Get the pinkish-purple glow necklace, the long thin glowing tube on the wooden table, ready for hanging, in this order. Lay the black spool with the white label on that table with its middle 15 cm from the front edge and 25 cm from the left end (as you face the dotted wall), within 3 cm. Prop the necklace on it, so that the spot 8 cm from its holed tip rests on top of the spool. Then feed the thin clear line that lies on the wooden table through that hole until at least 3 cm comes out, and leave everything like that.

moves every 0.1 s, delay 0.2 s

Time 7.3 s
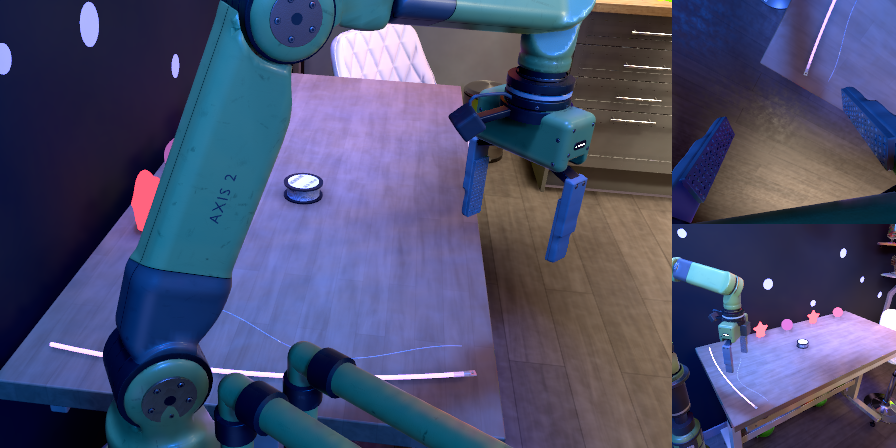C530 R550595413500600500438500578104

hold
R497502506501499499500
R492506516502498498500
R487511528504497497500
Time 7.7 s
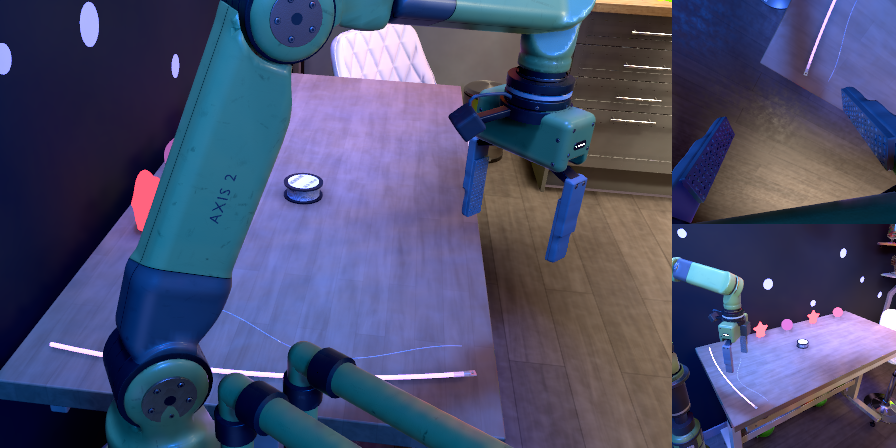C530 R550595414500600501437500578104

R482514539505496497500
R478516546506495496500
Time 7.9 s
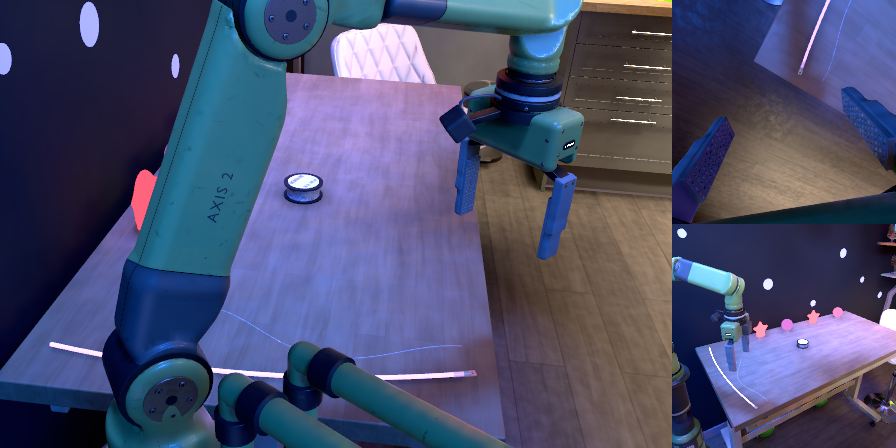C530 R547597419502600503436499577104

R477517549507494495500
R477518549507494495500
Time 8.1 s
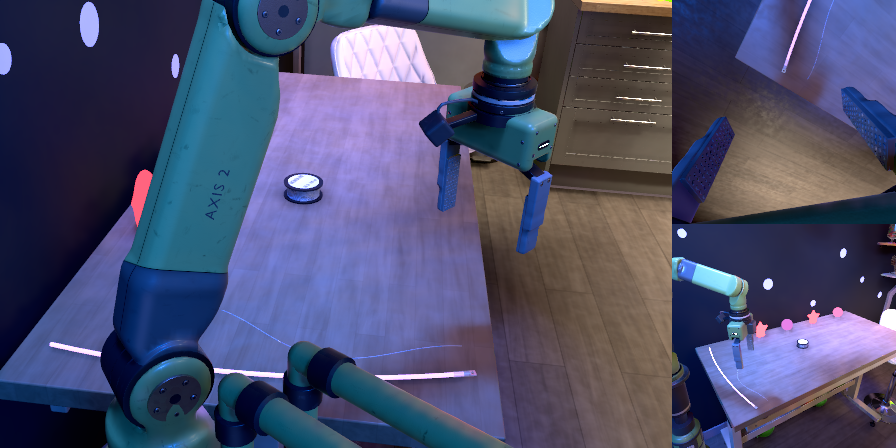C530 R543601429505600507433498574104

R476518549507495495500
R476518549508495495500
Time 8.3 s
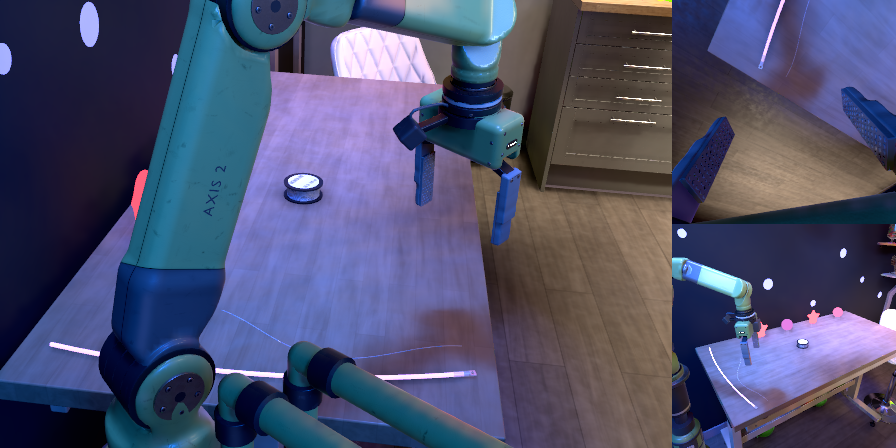C530 R539603436507599511431497572104

R477518550508494495500
R477518550507494495500
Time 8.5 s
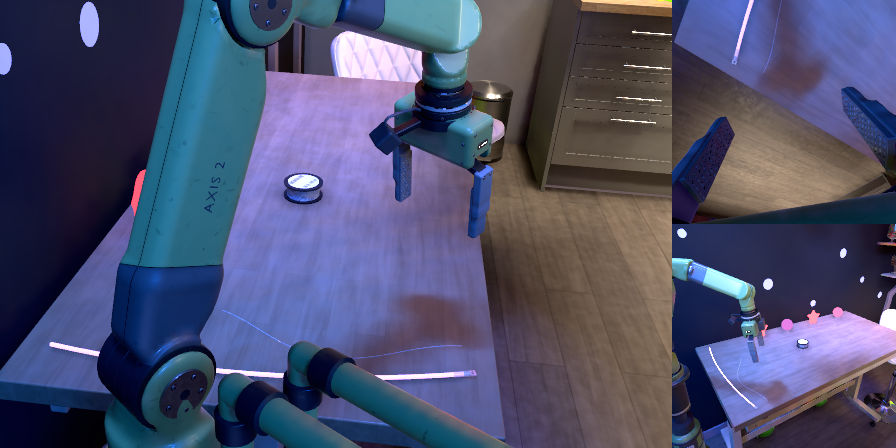C530 R533608448511598517427496569104

R477517549507494495500
R476517549508494495500
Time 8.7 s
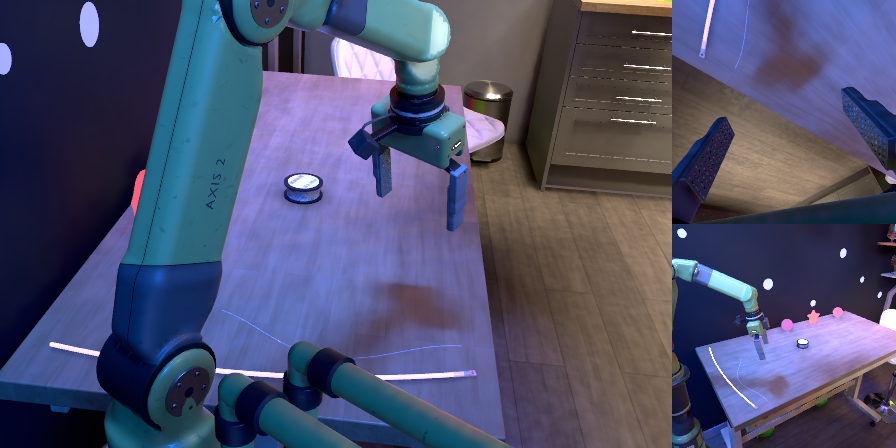C530 R528612458514597522424496565104

R476517550508494495500
R477518550507494496500
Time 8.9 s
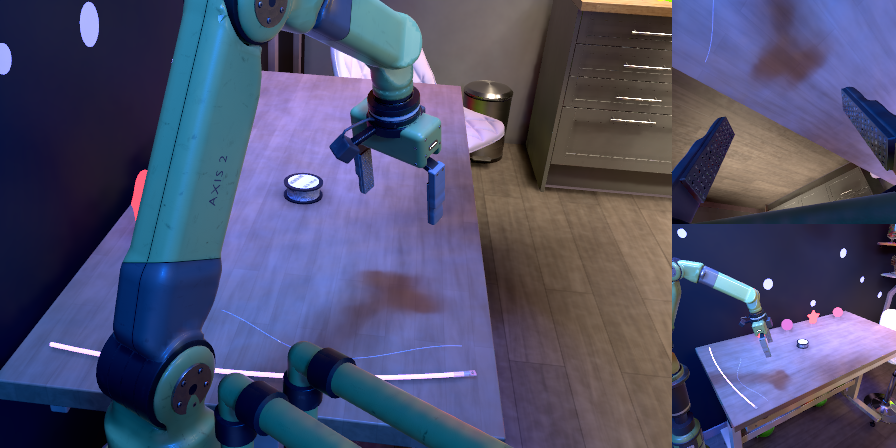C530 R523615468516595528421495562104

R477518550507494496500
R477517549508494495500
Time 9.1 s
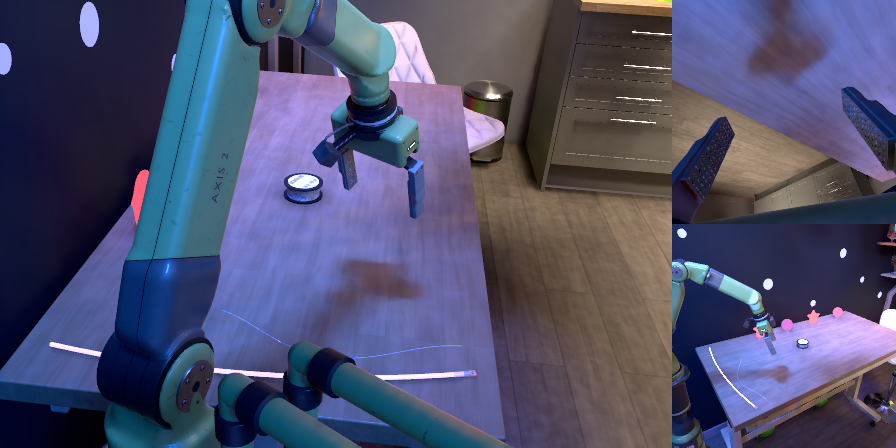C530 R518619478518593533419495558104

R476516550508494495500
R476517550507494495500
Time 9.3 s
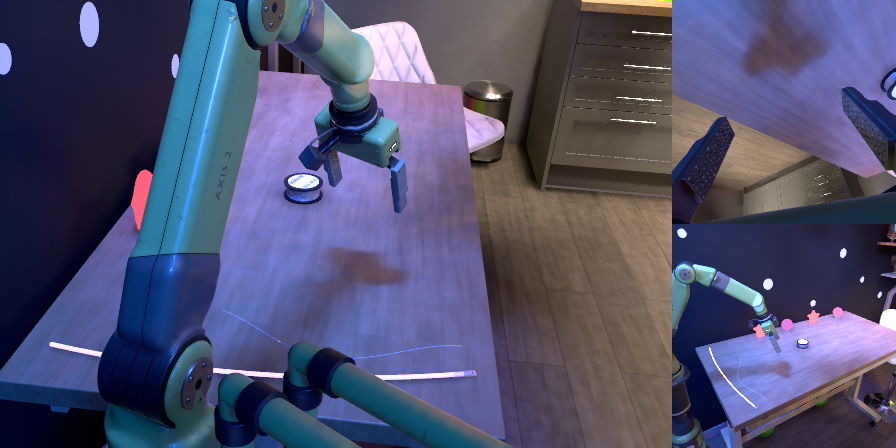C530 R514622486519591537417495556104

R477517549507494495500
R477517549508494495500
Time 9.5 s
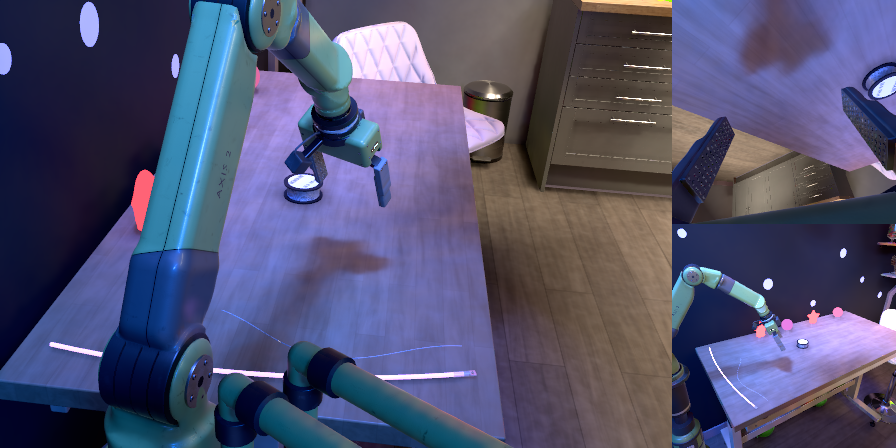C530 R509625496520588542415495552104

R476517550508494495500
R476516549507494495500
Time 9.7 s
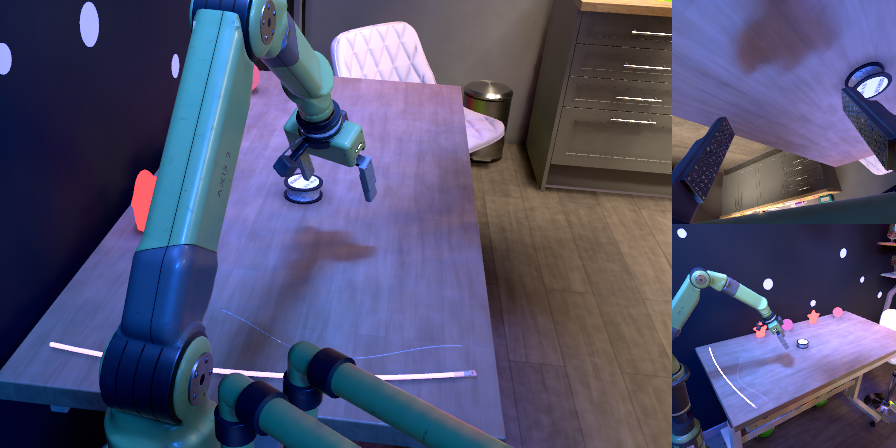C530 R503629508522585549412496547104

R476516549507494495500
R477517549507495495500
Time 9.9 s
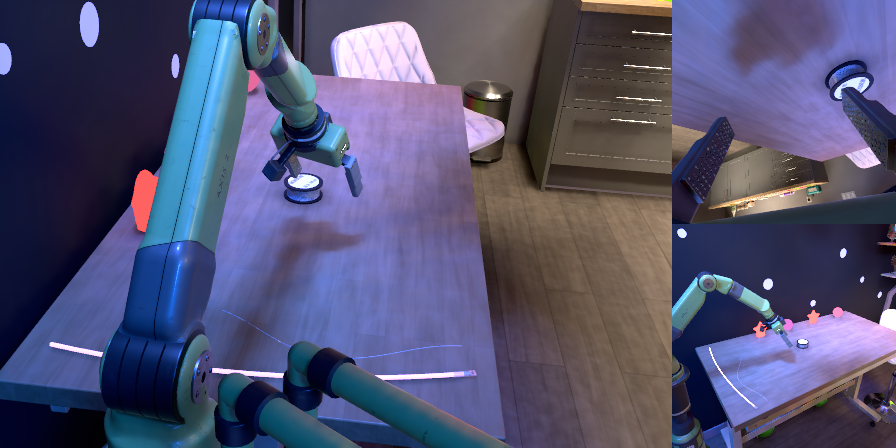C530 R497633518523581554410496543104

R477517550507495495500
R481519548506495495500
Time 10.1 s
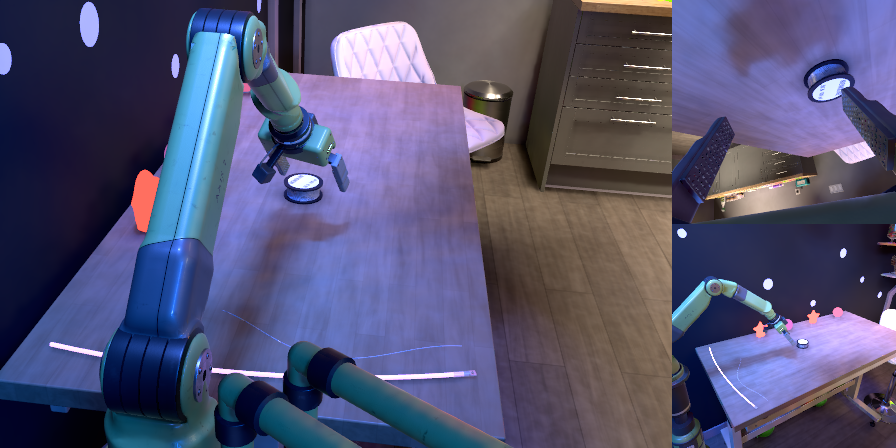C530 R492636528523578558408497540104

R488522545505496496500
R496522535504497497500
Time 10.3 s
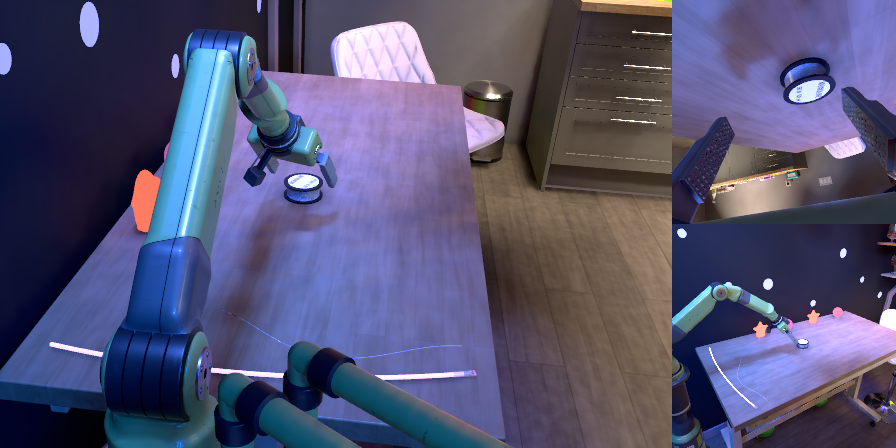C530 R488640538523575562407499536104

R501518524
R503511514
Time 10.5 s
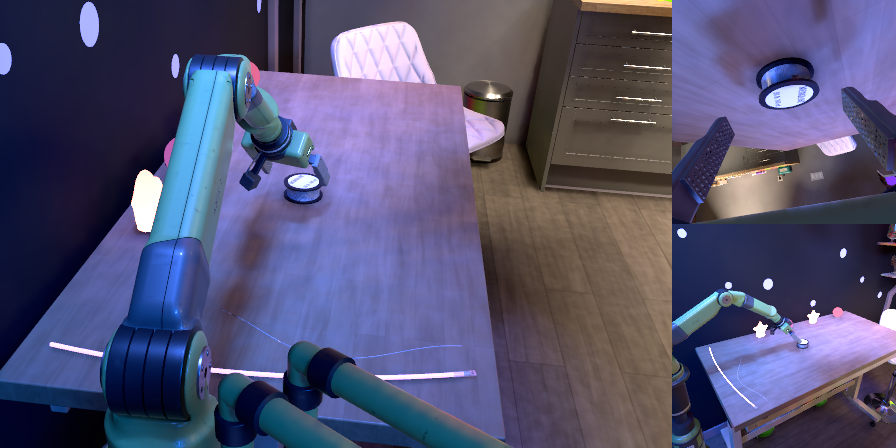C530 R486645546524573565406500534104

R503505506
hold
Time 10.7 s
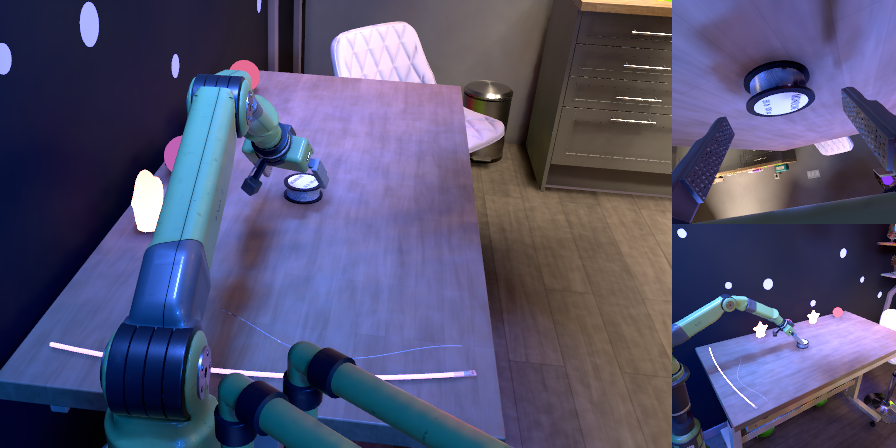C530 R486647549524572565406500534104

hold
hold
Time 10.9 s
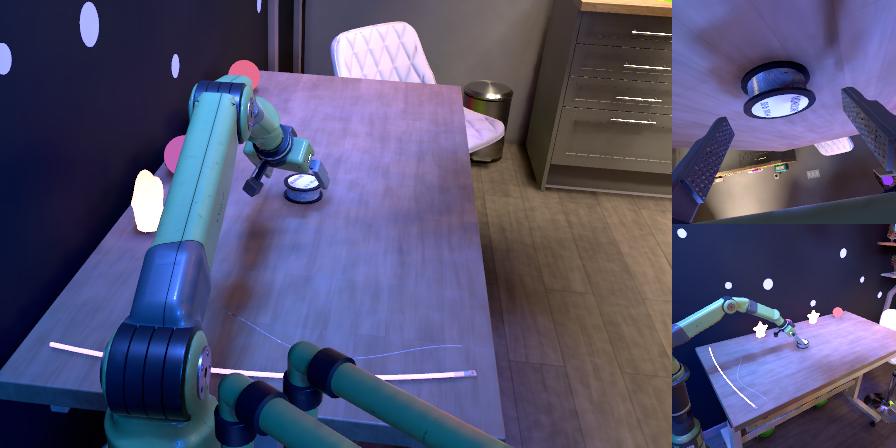C530 R487648549524572565406500534104

hold
R501501501500500500494
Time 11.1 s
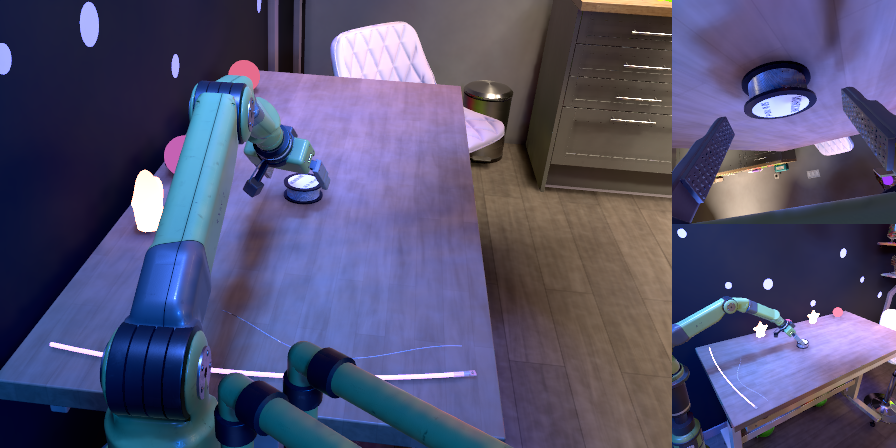C530 R487648549524572565406500534104

R504507506
R508513511500500500490
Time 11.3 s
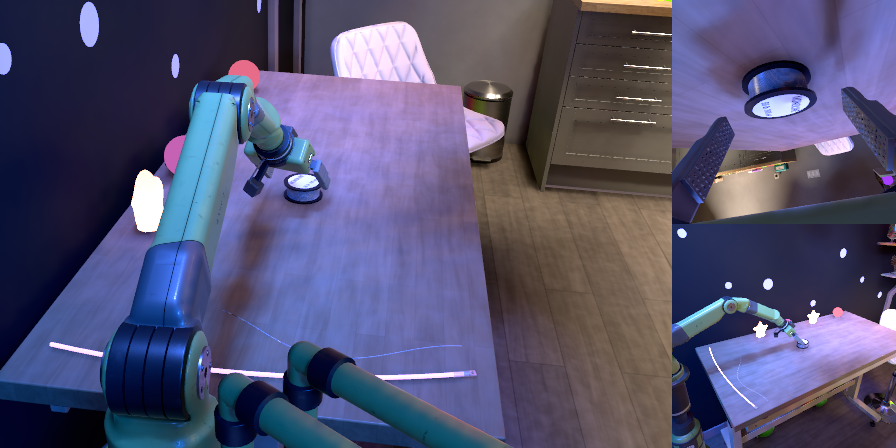C530 R487648549524572565406500534104

R509516514
R506514513
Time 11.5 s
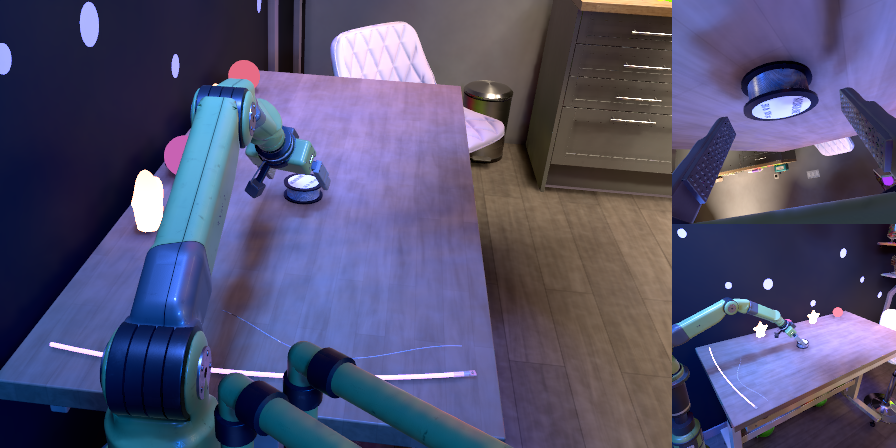C530 R488650551524572565406500534094

R503509508
hold
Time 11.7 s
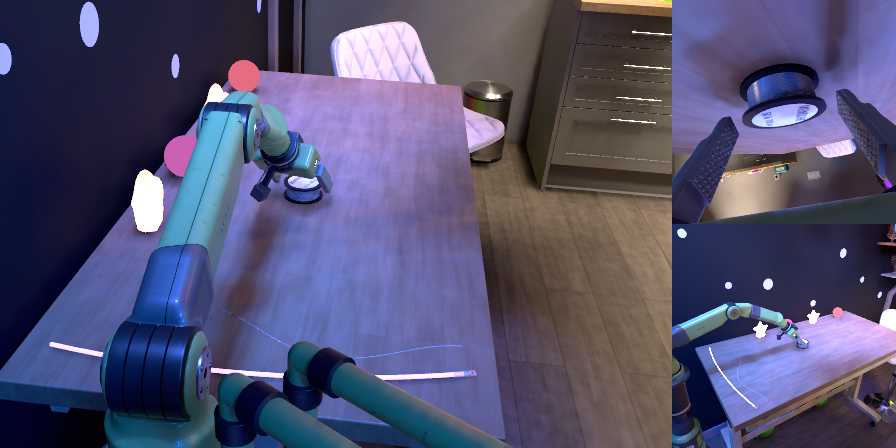C530 R490653554524572565406500534094

hold
R500500500500500500460
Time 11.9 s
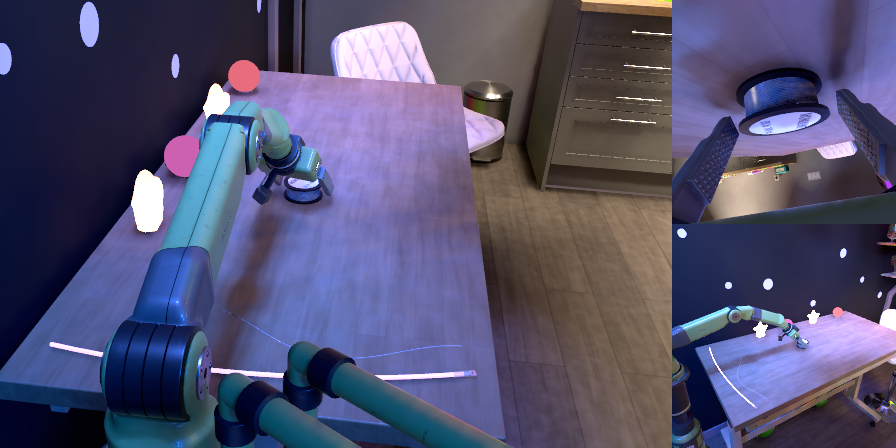C530 R490654555524572565406500534094

R500499500500500500460
R500500500500500500460
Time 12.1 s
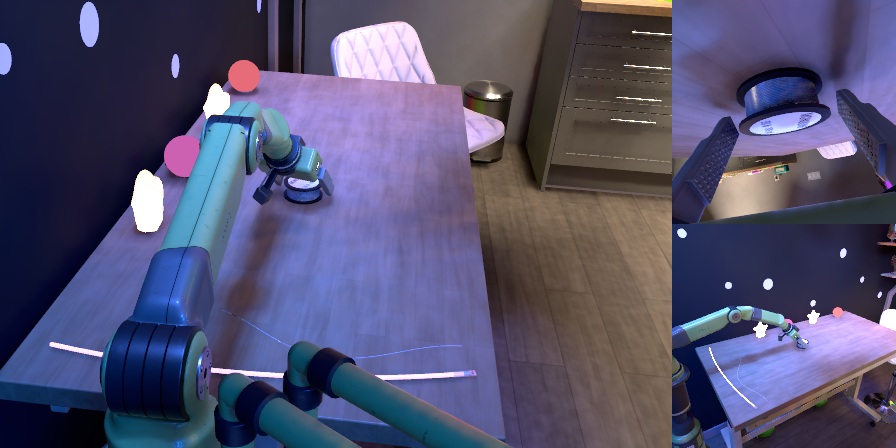C530 R490654555524572565406500534092

R499500500500500500460
R499500500500500500490
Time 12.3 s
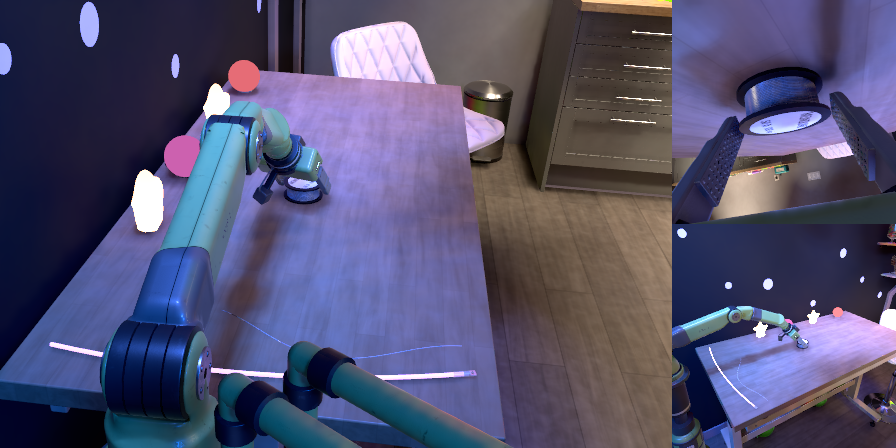C530 R490654555524572565406500534075

R499500500500500500490
R500500500500500500490
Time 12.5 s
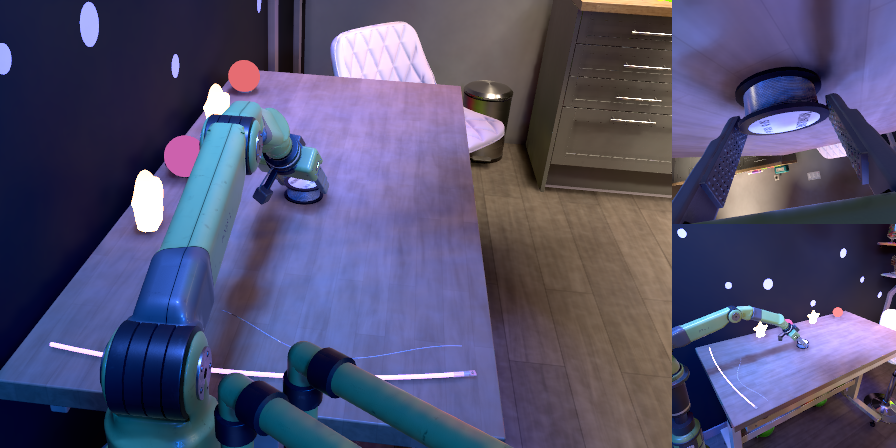C530 R490654555524572565406500534074

hold
hold
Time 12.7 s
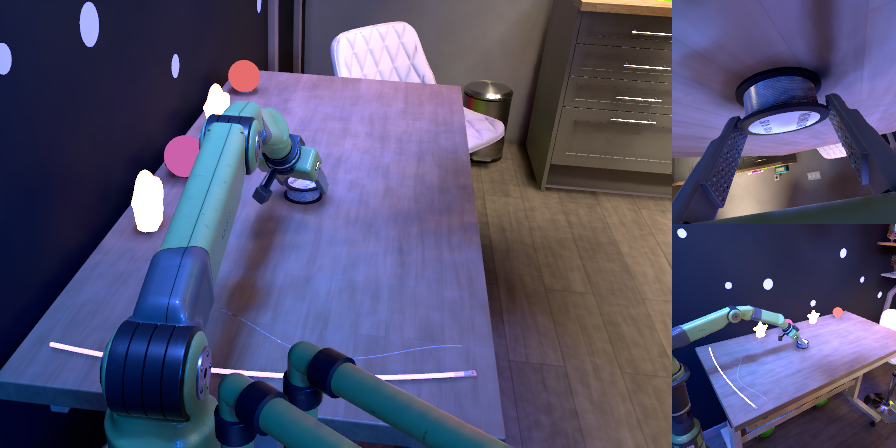C530 R490654555524572565406500534074

hold
hold
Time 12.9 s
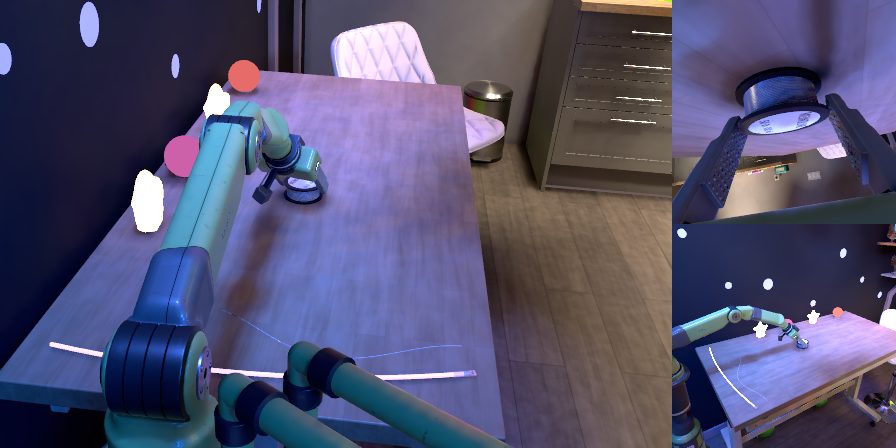C530 R490654555524572565406500534074

R502490497
R505481491500502500500
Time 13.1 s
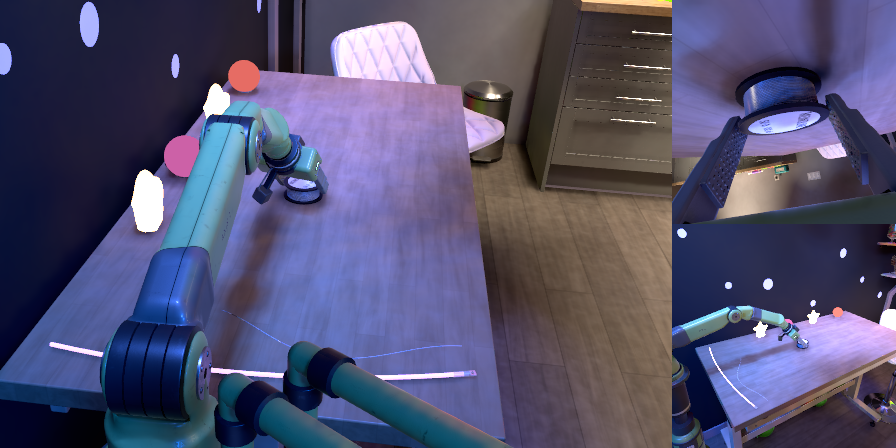C530 R490654555524572565406500534074

R512479476500507500500
R517486462500513500500
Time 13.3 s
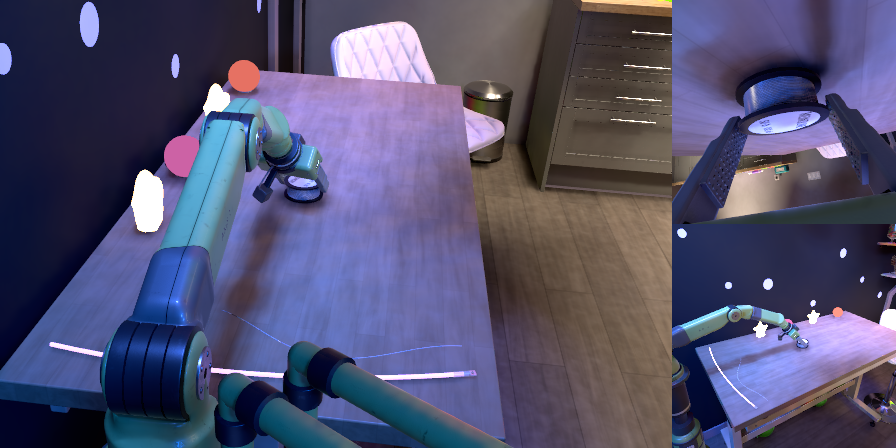C530 R491650553524572565406500535074

R521493454500517500500
R522497451500519500500
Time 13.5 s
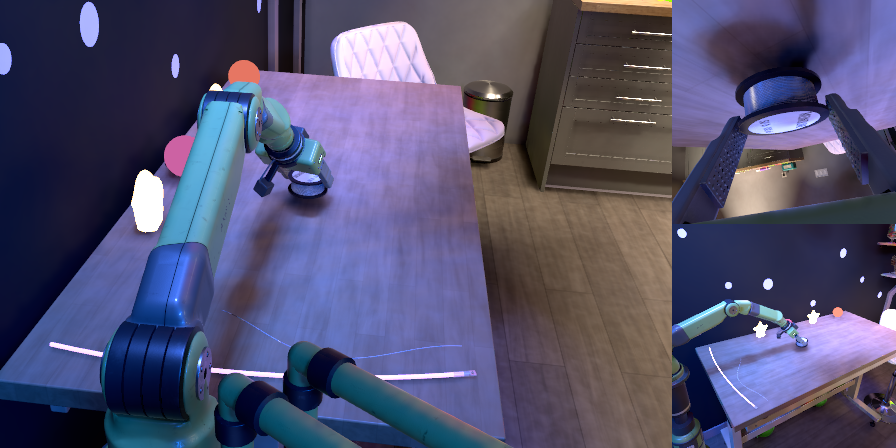C530 R494647546530572563409500542074

R523500449500519500500
R523500450500519500500
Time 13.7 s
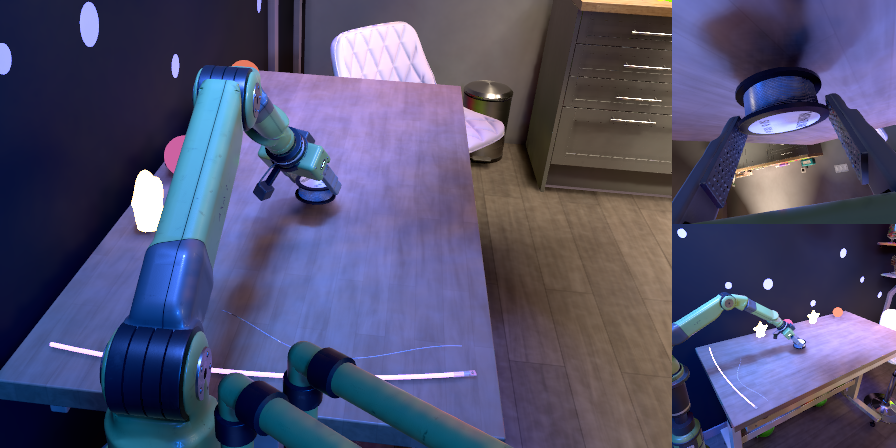C530 R499647536537572559416500554074

R523501450500520500500
R523501449500520500500
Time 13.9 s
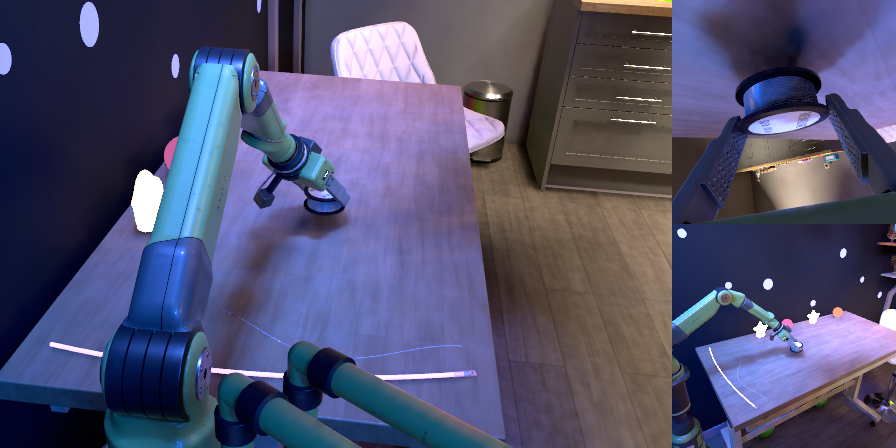C530 R503647526544572554423500564074

R522500450499520500500
R522500450499520500500
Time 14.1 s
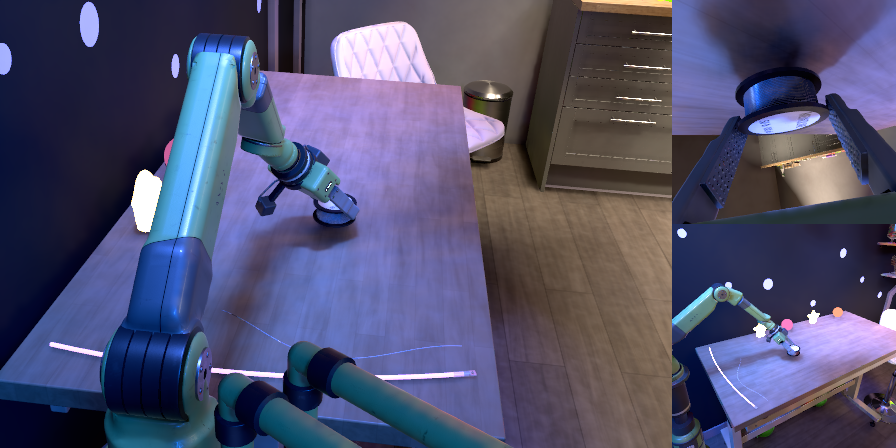C530 R508647516551572547432499574074

R521500450500519500500
R521501449500519500500
